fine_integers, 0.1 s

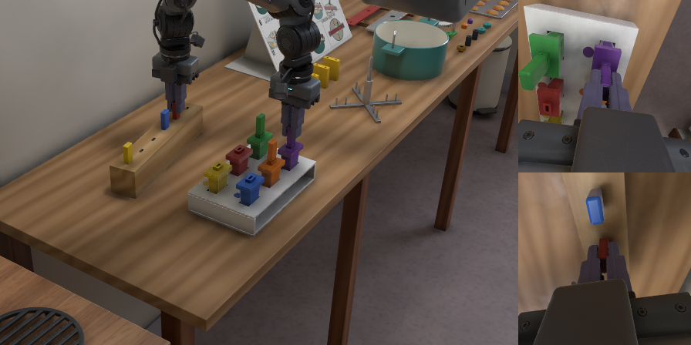R 560 -32 101, 0 0 -100, 99 15 0, 11. L 254 -14 137, 0 1 -100, -100 6 0, 11. Base. Camera -379 1350 969, 39 -75 -53, -88 -48 4
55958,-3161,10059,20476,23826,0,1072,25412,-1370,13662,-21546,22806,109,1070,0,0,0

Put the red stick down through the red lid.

55974,-3141,10079,20476,23822,13,0,25416,-1304,13562,-21542,22797,132,2971,-3,-6,0
